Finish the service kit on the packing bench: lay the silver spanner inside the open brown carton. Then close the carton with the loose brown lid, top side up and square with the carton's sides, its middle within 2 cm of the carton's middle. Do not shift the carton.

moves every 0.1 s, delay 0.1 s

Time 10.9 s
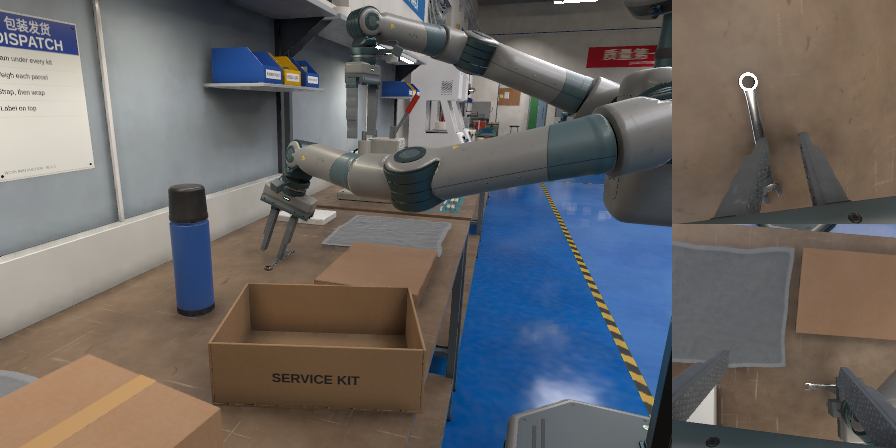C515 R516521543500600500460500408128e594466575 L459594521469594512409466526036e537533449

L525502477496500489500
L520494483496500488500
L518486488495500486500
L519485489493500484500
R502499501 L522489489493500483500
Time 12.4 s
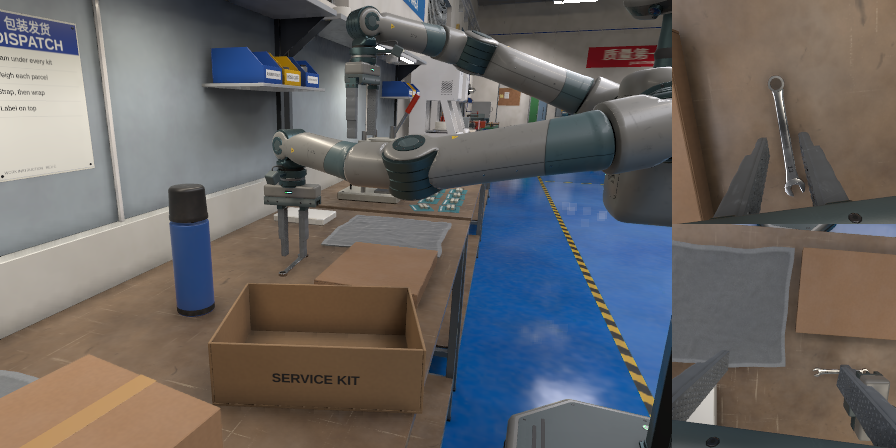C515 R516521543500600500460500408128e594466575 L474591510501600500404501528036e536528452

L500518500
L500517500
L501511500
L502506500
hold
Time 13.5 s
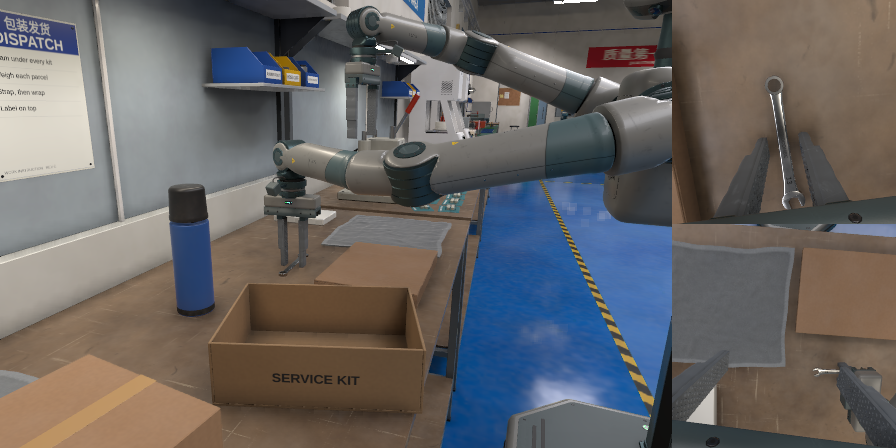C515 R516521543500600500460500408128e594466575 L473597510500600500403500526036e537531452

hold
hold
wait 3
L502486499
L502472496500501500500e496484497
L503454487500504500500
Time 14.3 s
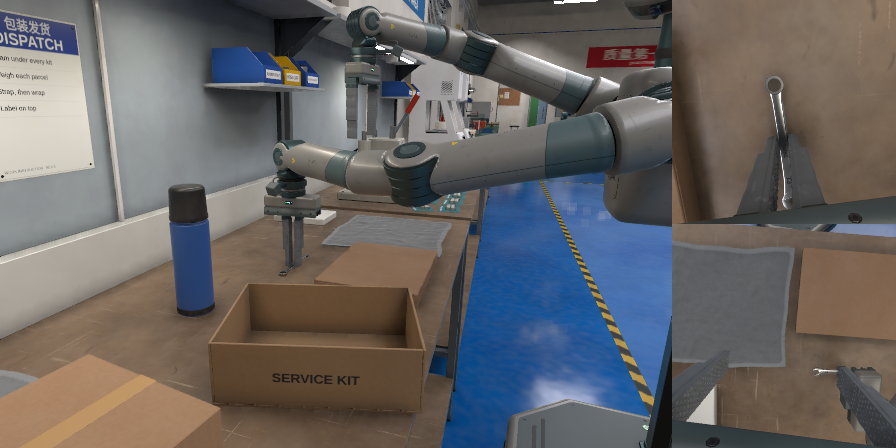C515 R516521543500600500460500408128e594466575 L473597510500600500403500526012e537531452

L506445476500507500500
L510447461500509500500
L512456449500510500500
L514468439500510499500
L515477433500510499500
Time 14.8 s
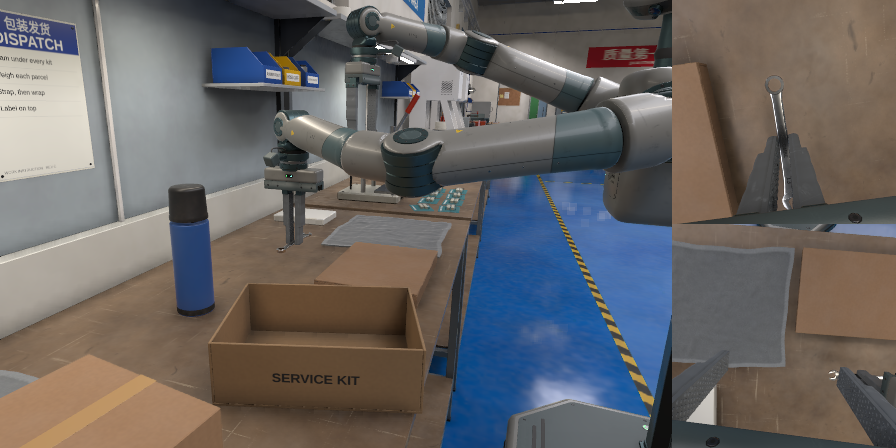C515 R516521543500600500460500408128e594466575 L475579499499600500406499535012e534524438

L516484430500510499500
L515486429500510499500
L516488428500510499500e511492434
L515488428499510500500e514485434
L516488428499510500500e517485436
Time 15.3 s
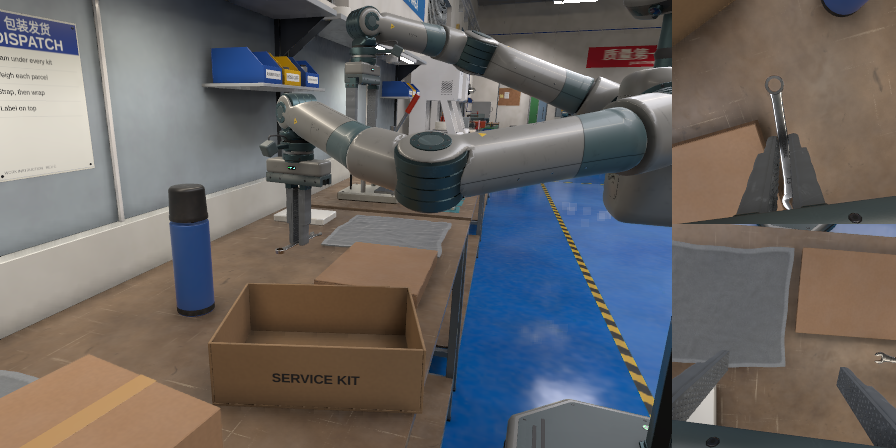C515 R516521543500600500460500408128e594466576 L481572472499600500412499547012e536524410

L516488429500510500500e520490440
L516488429500511499500e523492443
L515488429500510499500
L515488429500510499500
L516488430500510500500
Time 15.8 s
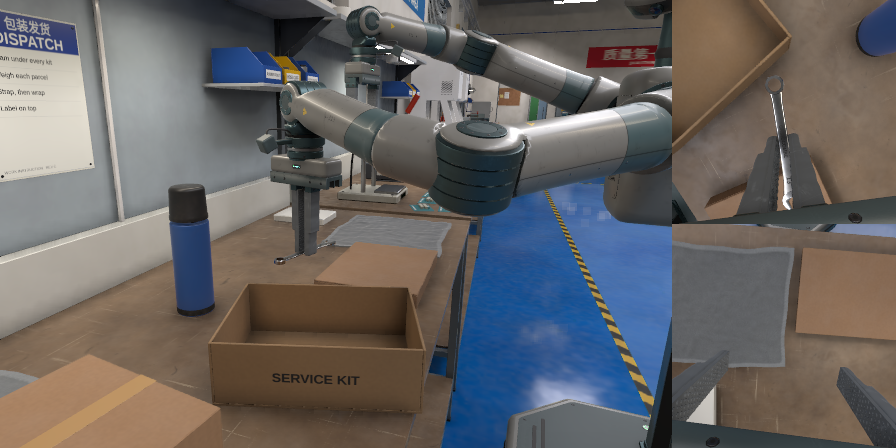C515 R516521543500600500460500408128e594466576 L486568443499600500420499559012e545519384

L516488430499510500500
L515489430499510500500
L515497431499510500500
L514509433500510500500
L512528444500510500500
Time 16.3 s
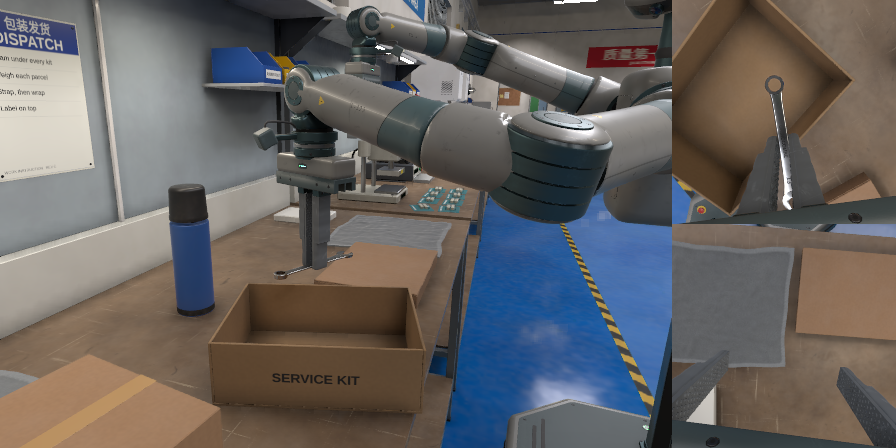C515 R516521543500600500460500408128e594466576 L492564415499600500429500570012e558516364

L510544457500510500500
L507554474499509500500
L504557486499507500500
L502552495499505500500
L501544498
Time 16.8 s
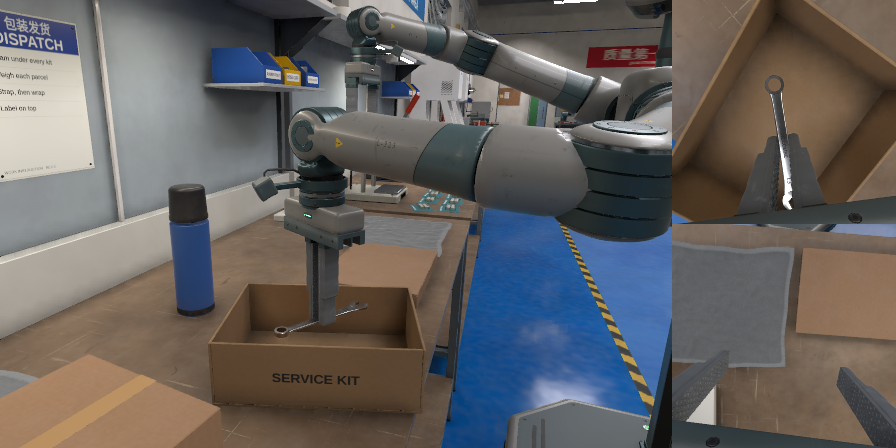C515 R516521543500600500460500408128e594466576 L496581399500600500438500579012e568518354

L501534500
L502525500
L502515500
hold
hold
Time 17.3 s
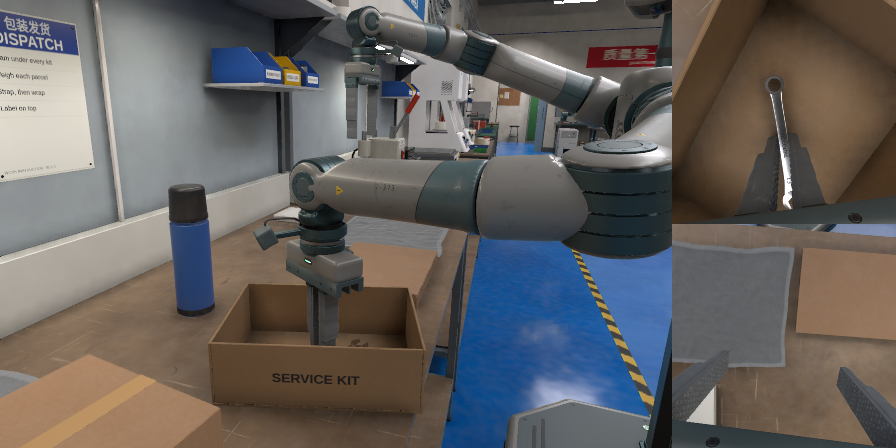C515 R516521543500600500460500408128e594466576 L496595398500600499440501580012e569522354

hold
L501499501
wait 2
L501498500501500500520
hold
L501498500
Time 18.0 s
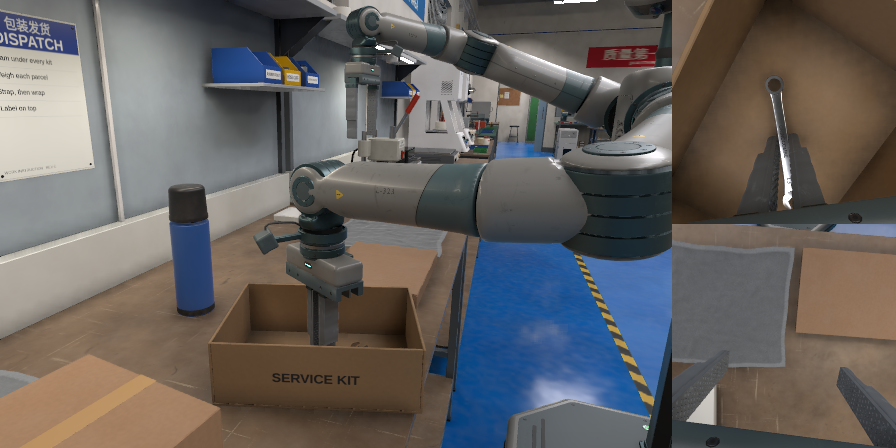C515 R516521543500600500460500408128e594466576 L496596398500600500440500580012e569522354

hold
hold
hold
hold
hold
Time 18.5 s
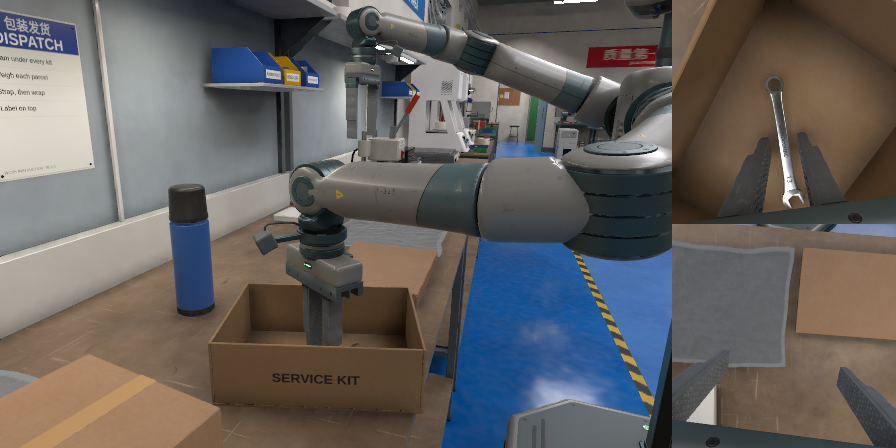C515 R516521543500600500460500408128e594466576 L496596398500600500440500580032e569522354

L501496501
L501485501
L502471501
L503454504
L505443509499499501500
L508440521499491501500
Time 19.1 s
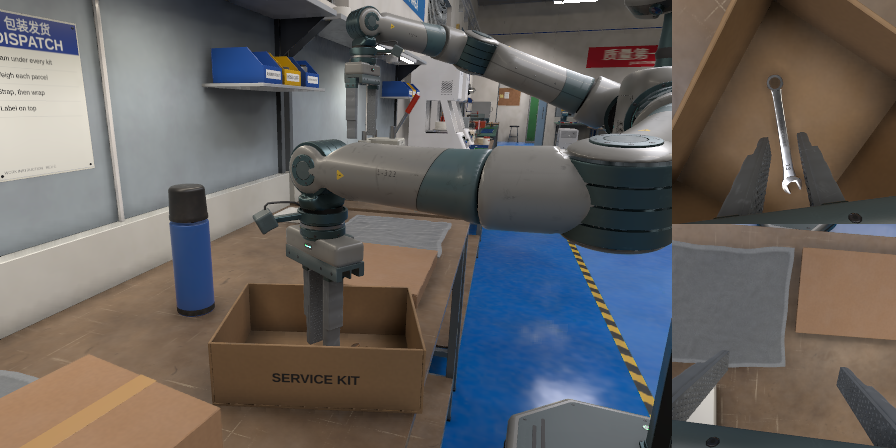C515 R516521543500600500460500408128e594466576 L496587399500600500440500580032e569521354

L513446534498481500500
L517460548498473500500e480495519
L521475558498469500500
L523487563498467500500
L524494566498467500500
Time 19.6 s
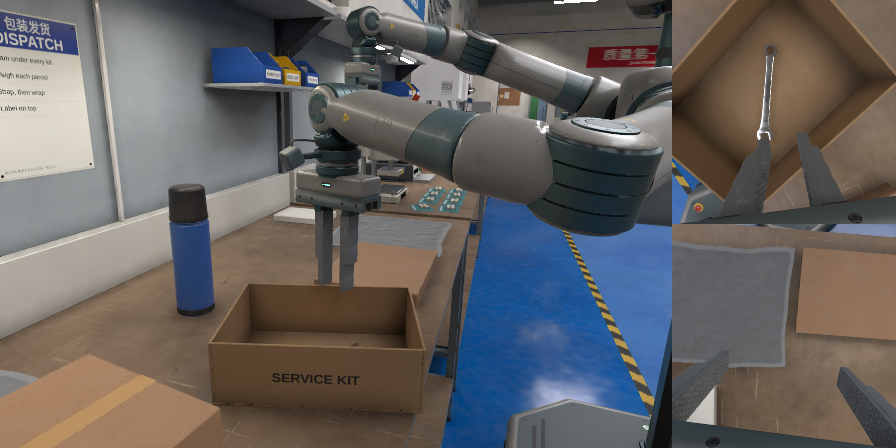C515 R516521543500600500460500408128e594466576 L501570415499600498420501560032e564517358

L524498567498466500500
L524500568498466500500e470506540
L525501568498466500500e470500542
L525500568498466500500e470491544
L525500568498466500500e471490546
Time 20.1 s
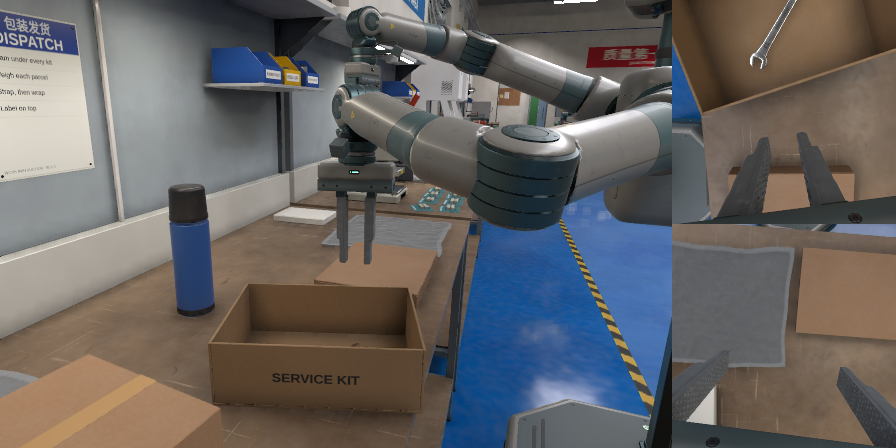C515 R516521543500600500460500408128e594466576 L510570442500600494402501517032e553520372

L525500567498466500500e472485548
L525500567498466500500e473489553
L525500568498466500500e475489555
L525503568498466500500e477488557
L525507566499466500500
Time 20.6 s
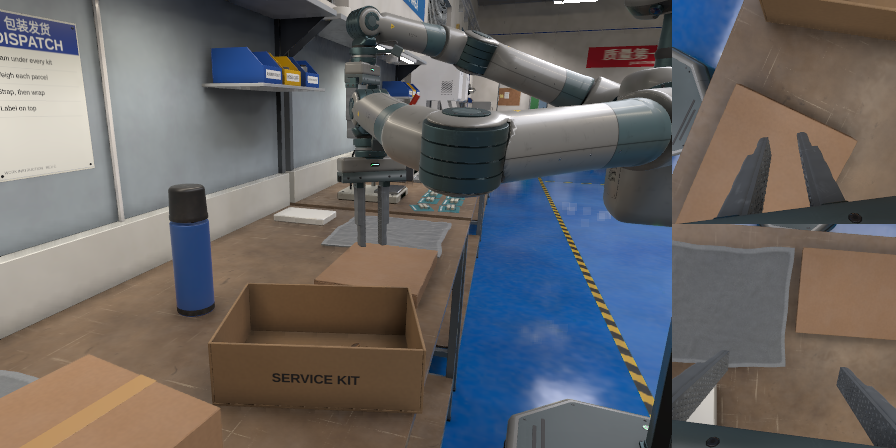C515 R516521543500600500460500408128e594466575 L519570469503600492404501471032e541515391

L522514560499468500500
L519521551499471500500
L514527536499479500500
L509528523
L505521511
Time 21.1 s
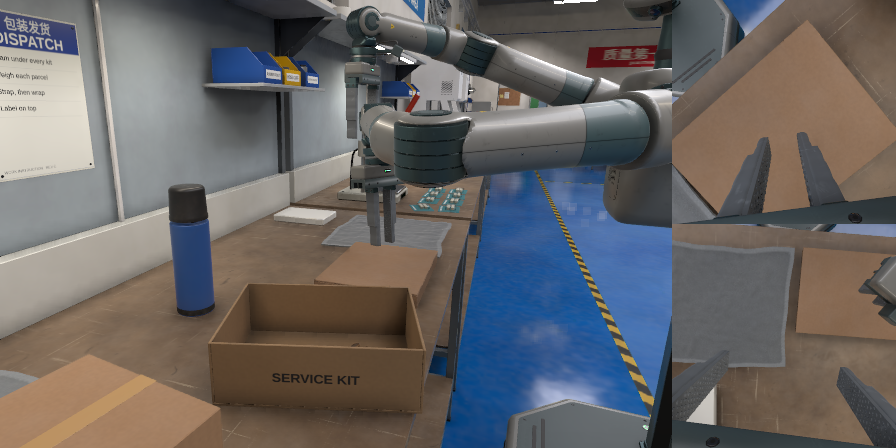C515 R516521543500600500460500408128e594466575 L526578489507599492423500437032e535516411

hold
hold
L502500501
hold
hold
R501504497497503499460 L501505500500500500540
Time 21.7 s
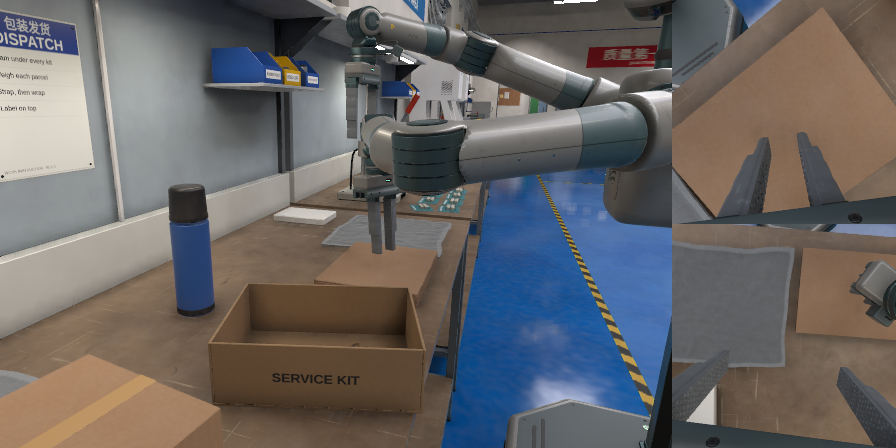C515 R516521543500600500460500408128e594466575 L527582491507599492424500435032e535519413

R501509493494506498460 L501511500500500500540
R500515488489509496460 L501516500500500500540
R499520485486512494460 L501517501500500500540
R499524483484515493460 L501516501500500500540
R499527480482517492460 L500513500500501500540
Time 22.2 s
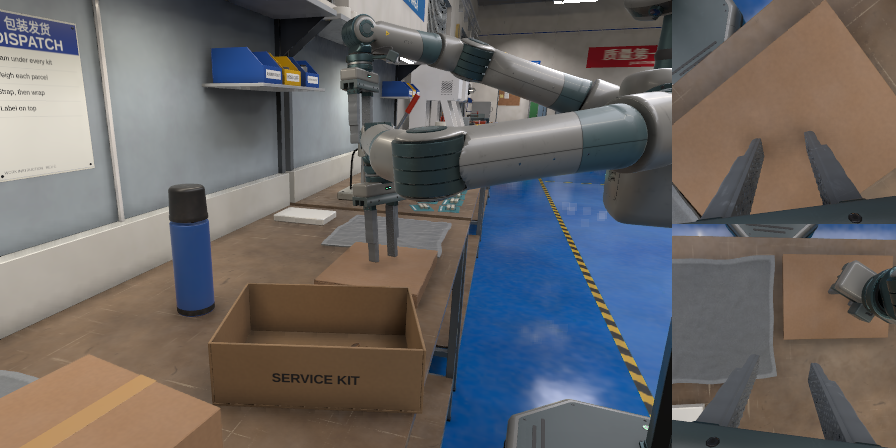C515 R515526539505599488451492413048e592471576 L527587491507599492424500435065e535521413

R498527478481517492460 L497508496500505501540
R497527478480518492480 L493504492500511501540
R497527478480518492500 L486502485500519500533e501495492
R496528478480518492500 L481502480500525500500
R496527478480518492500 L477502476500529500500
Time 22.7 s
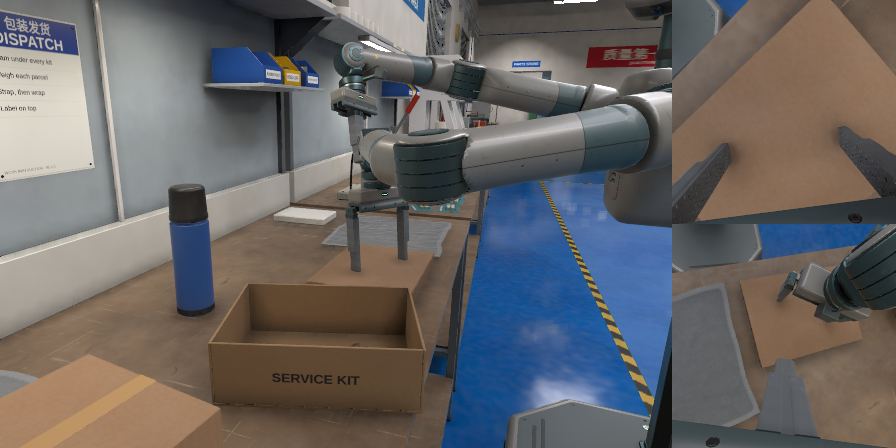C515 R514537530510592461430479432000e589484579 L524589489505599491416500445128e536522412

R496527478480518492500 L475502475500532500500
R496526478480518492500 L475502474499533500500
R495526479480518492500 L475502474499533500500
R494526479479518492500 L475502475499533500500
R494525480479519492500 L474502474499533500500
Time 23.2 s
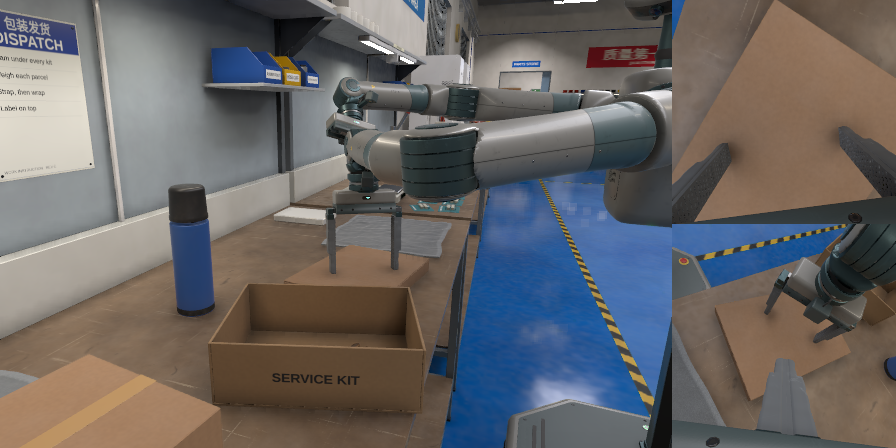C515 R511549521506577436413473458000e589499586 L514589479501600490401500485128e537520405

R494525480480519491500e508542516 L475502475499532500500
R494525480480518491500e510543514 L477502477499530500500
R493525480480518492500e509544512 L481502481500525500500
R493526481480518492500 L486500485500520500500
R493525482480518492500 L492492486
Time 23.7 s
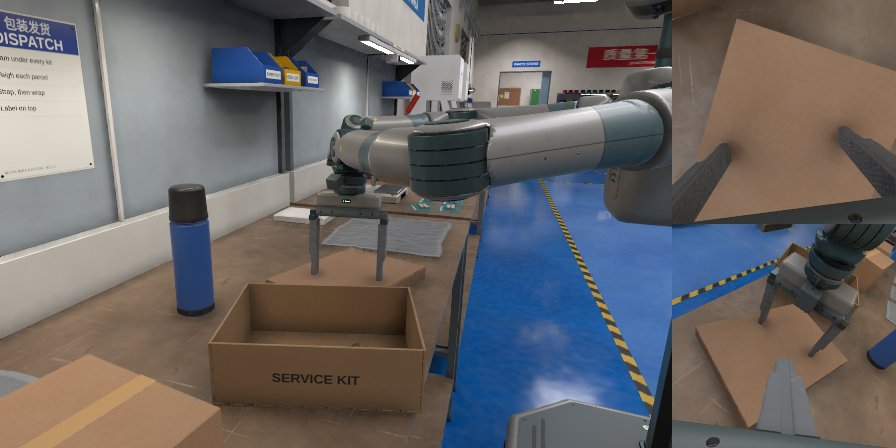C515 R508559513496556417403477489000e593515593 L505589470498600491403500525128e539518399

R493525482480518492500 L498482484499505501500
R493524483480518492500 L504476473500492501500
R494524484480518492500 L509477460502481500500
R494523486481517492500 L512485449503472500500e520493455
R494523487483516493500 L512492443503468499500e525495450
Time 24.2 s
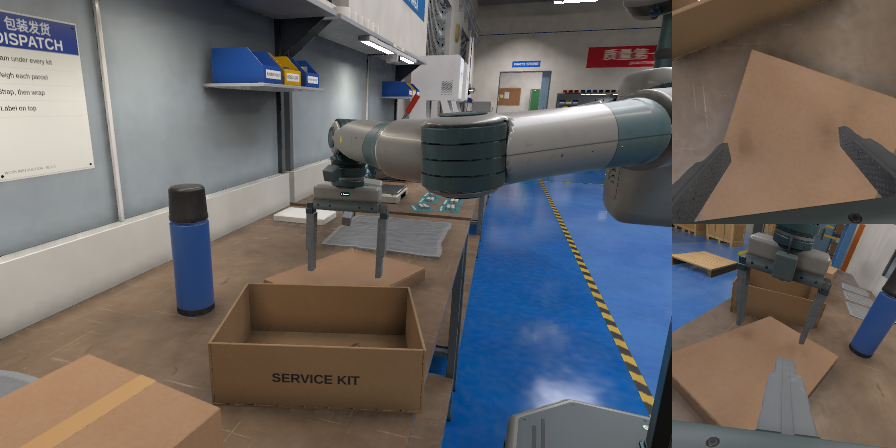C515 R505569506479534408402489518000e598534597 L505583460497600491402499521128e542516391

R495521489487513495500 L512499444503468499500e526498453
R496520491490509496500 L511503449503472499500e526499457
R497518493494505498500 L510508459502481500500
R499516495 L507510469
R500511497 L505509481500496500500
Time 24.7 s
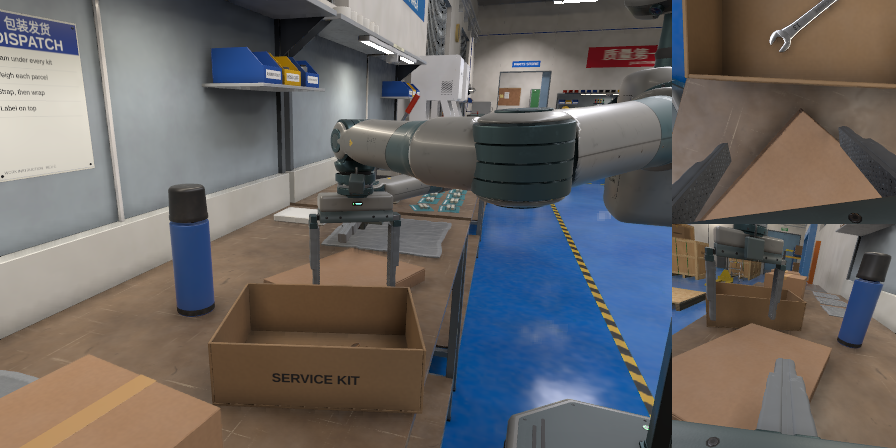C515 R503578502468521408405500532000e603549595 L509584440500600495401500484128e552514372

hold
hold
hold
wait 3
R502498501
R503497501
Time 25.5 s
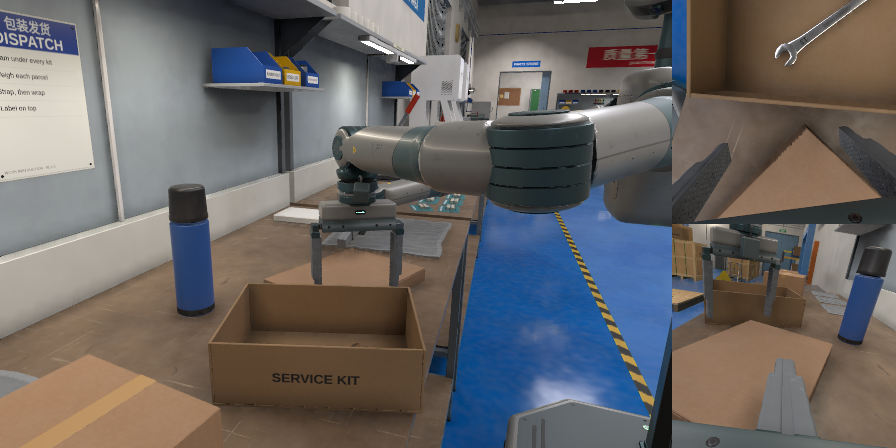C515 R503580501468521408406500533000e603552593 L510586436501600495402500482128e555515368

hold
hold
hold
hold
R508498504501495500500 L490498505500508500472
R517497507501489500500 L477496509500518500500
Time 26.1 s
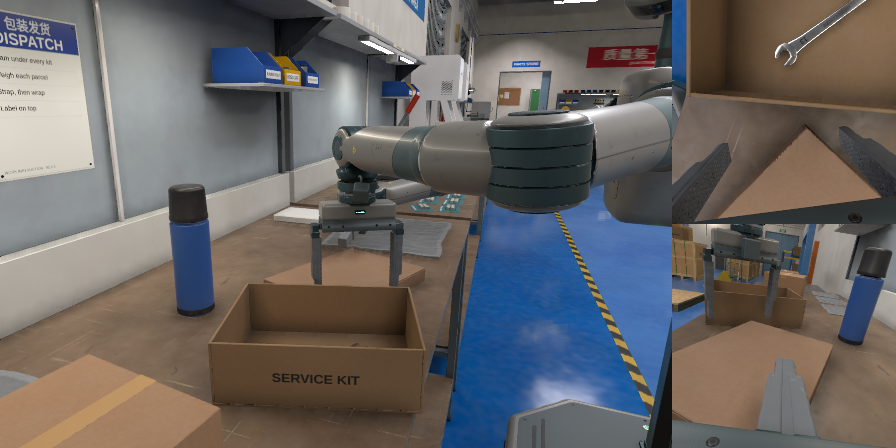C515 R503580501468521408406500533000e603551594 L509586436501600495402500482128e555515368

R527495512502482500500 L462494515500530500500
R534495516502476500500 L451493518499539500500
R539494519503472500500 L444493521499545501500
R542495520503471500500 L441493522499547501500
R541496519503474500500 L444495521500545501500e477497545
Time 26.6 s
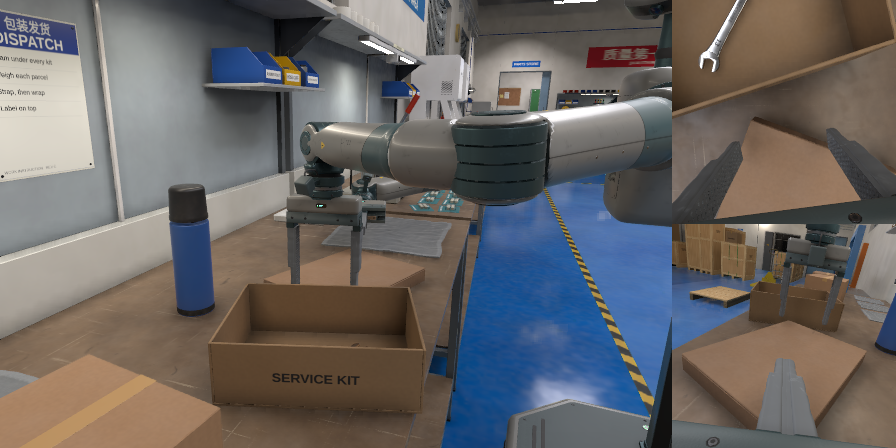C515 R514579507494524403400499506000e601548592 L492584442499600495404501528100e548515378

R537498518502479499500 L449498519500540501500
R530502515 L459503515500527501500
R522504512501493500500 L468506512500515502500
R514504508 L481505507
R508502504 L491503504
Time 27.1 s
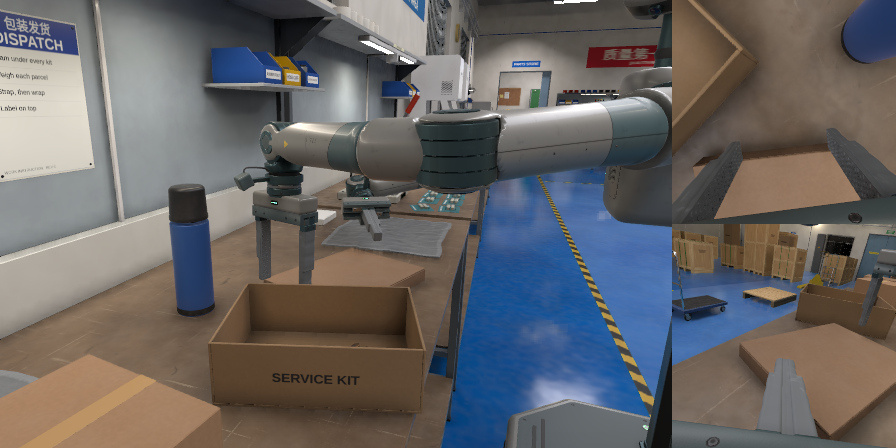C515 R526580513515526405401500484000e598544590 L474585449498600496424501565100e540515394

R505500501500499500500 L497500501
hold
R502499500
hold
R501504500 L502503501
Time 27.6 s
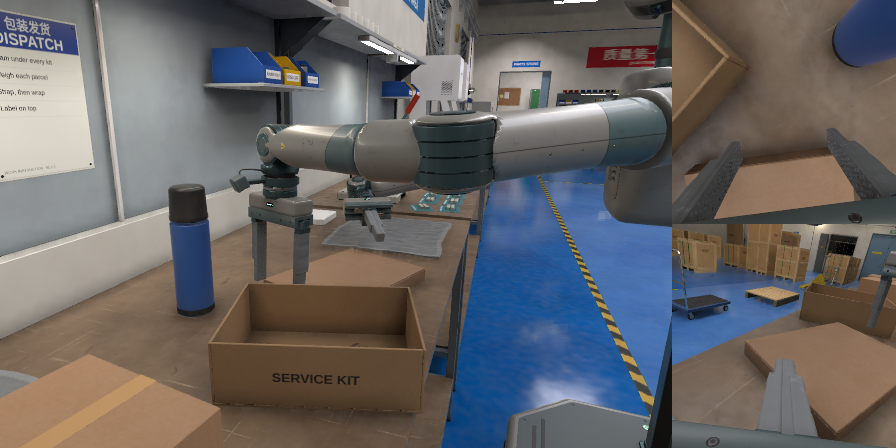C515 R527580513516526405401500483000e599545591 L472586449496600496424500565100e540515396

R501512499 L502512501
R501520499 L502519501
R501524500500499500500 L502523501
R500522499 L503521502
R498517496 L505516505
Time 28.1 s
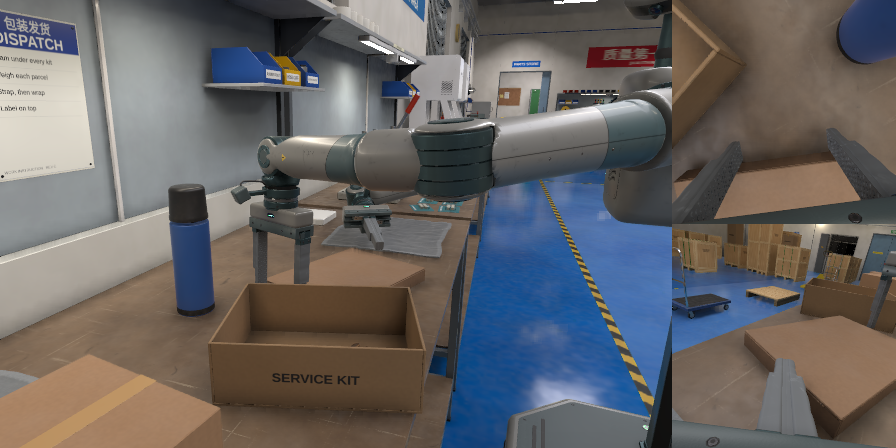C515 R526587513517526405402500483000e598547588 L473592449497600496424500565100e540518396

R496510493500500500500 L507510507
R495505492 L508505508
R496501493 L507501507
hold
hold
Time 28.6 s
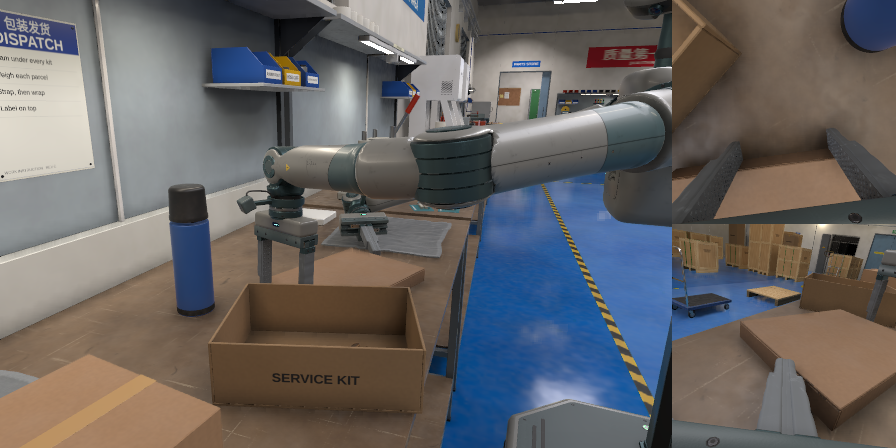C515 R524590511517526405402500482000e595548580 L474596451496600496424500566100e540520397

hold
hold
R501489498 L503489503
R502479498 L503478504
R504466496500503501500e509488531 L501466506500503500500e496484507
R507459494500506501500 L499459510500506500500e494480511
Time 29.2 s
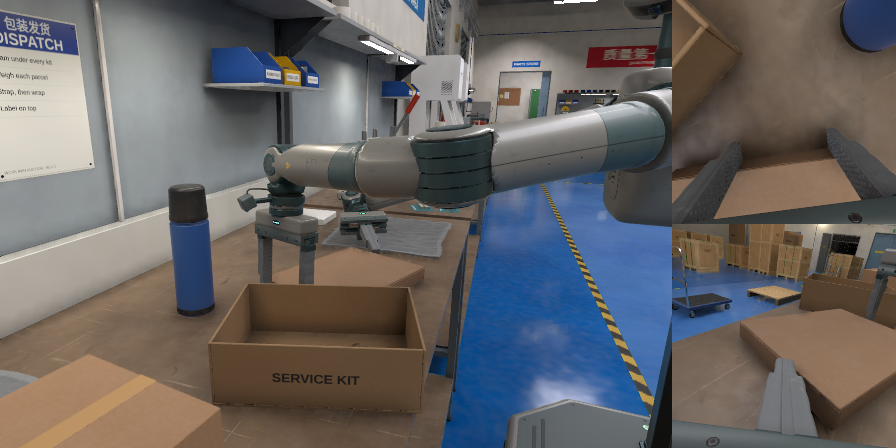C515 R524589511518526405402501482000e595547581 L475594451496600496424500566100e540519396

R511453491500509500500 L496454512500509499500
R514448486499513500500 L494449514500512499500
R516444479499515500500 L492446512500514499500
R516444467499516500500 L490446504500516500500
R515449455499517500500 L489451494500516500500
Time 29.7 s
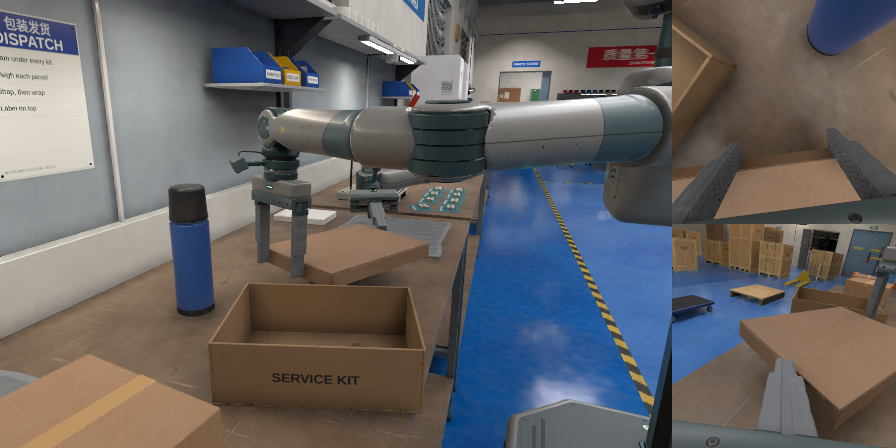C515 R528572508506527404400500494000e604542601 L472577454496600496433501574100e538511400

R513460443499517501500e504479515 L488462483500516500500
R511472435498517501500 L488474476500516500500
R509484431498516501500 L489486472500516500500
R507492428498516500500 L489494469500516500500
R506496427499516500500 L490499468500515501500
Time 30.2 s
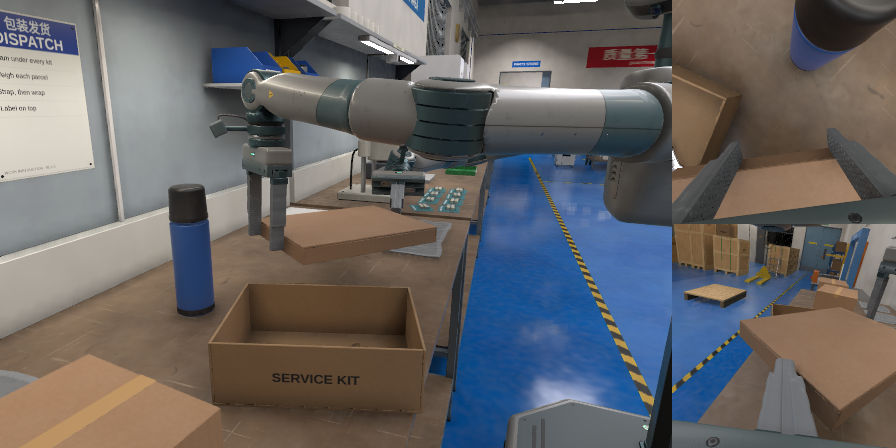C515 R533558486484527405401500517000e606534608 L466563447496600497452501587101e538505400

R505498427499516500500e476471477 L491501468500515501500e503499490
R505499428499516501500e457439444 L493502469500515500500
R504499426498516501500 L493501468500515500500
R503500421499517501500 L494501469500515500500
R500506426502518500500 L494502467500515501500
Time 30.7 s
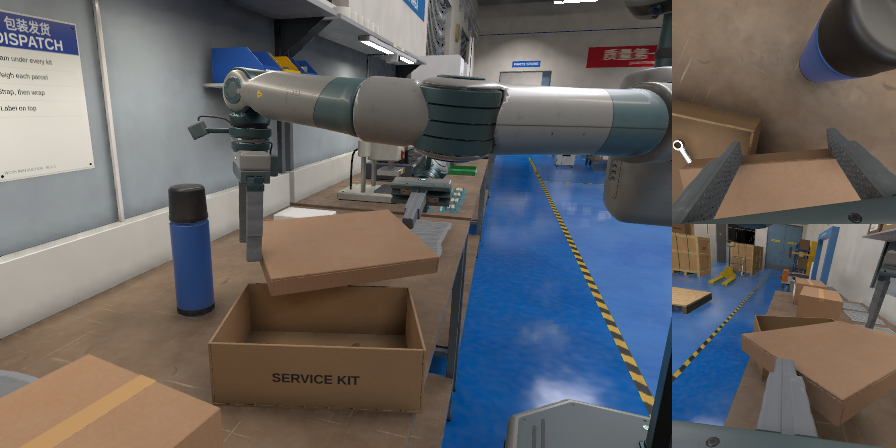C515 R535557458466525409406501535000e593516593 L462564435495600499471500596100e540505395

R500506432502517500500 L495503467499515501500
R500505434501516500500 L496502468499515501500
R500504433501516500500e486495412 L497502469499516500500
R499504433501515500500e491516421 L498503469500515500500
R499505436501513500500e495533434 L498504468500513500500
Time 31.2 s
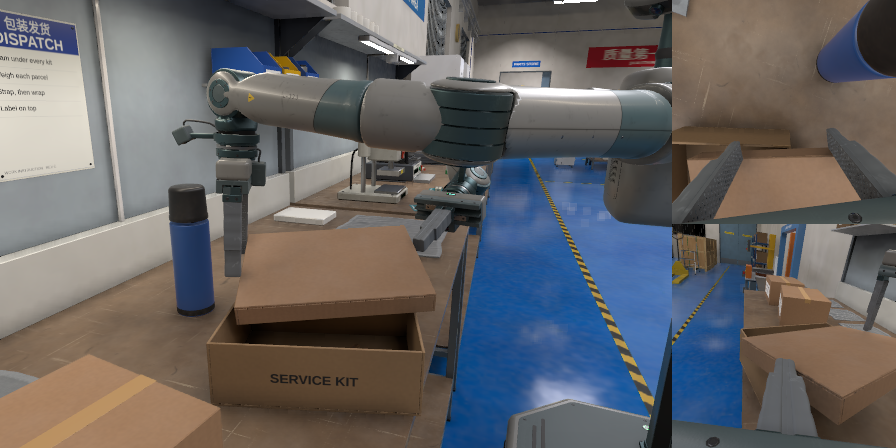C515 R535559429446525420417500556000e581499556 L459565422495600499491500600100e541506391

R498507443500510500500e499545447 L498506467500510501500
R498509454500506500500e502557465 L499508469500507501500
R498510467e504560479 L499510474
R499508481e504546490 L500507483500502500500
Re503528497 L501503491
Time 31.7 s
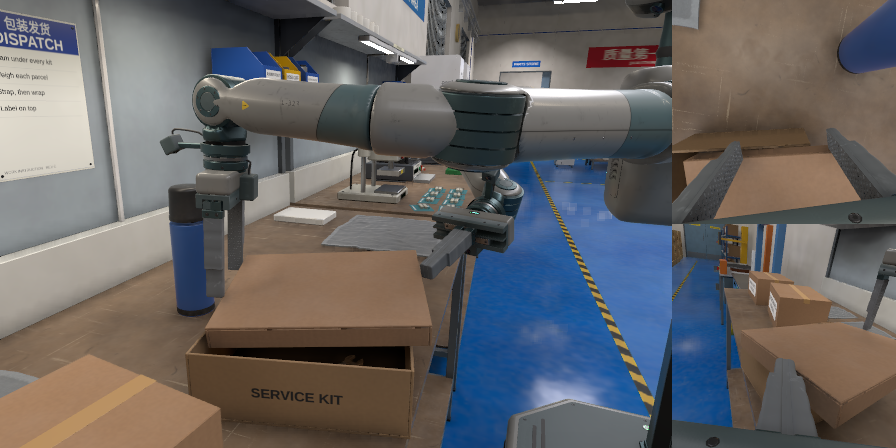C515 R534563407436526428425500566000e581515536 L458569410495600500503500600100e543507386

hold
hold
hold
hold
hold
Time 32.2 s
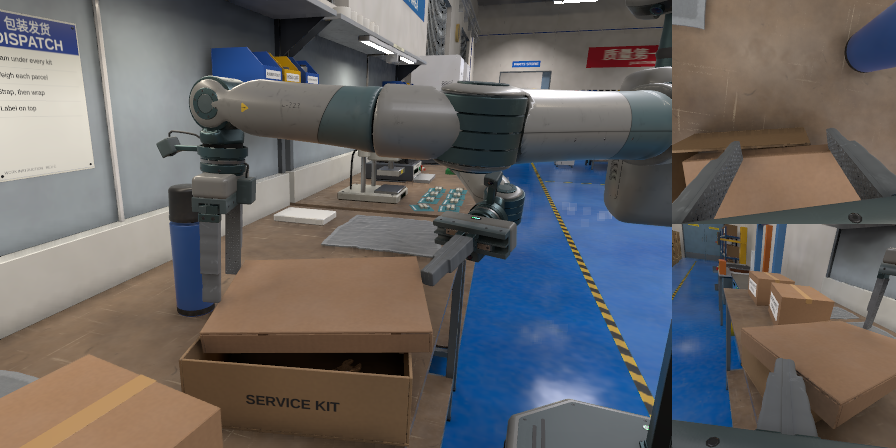C515 R534564405436526428425500566000e581522535 L457569407494600499504501600100e543507386

hold
L502502500
L502500501500501500500
L502498502
L501497502500505501500
L500498503501508501500
L500501503505509500500
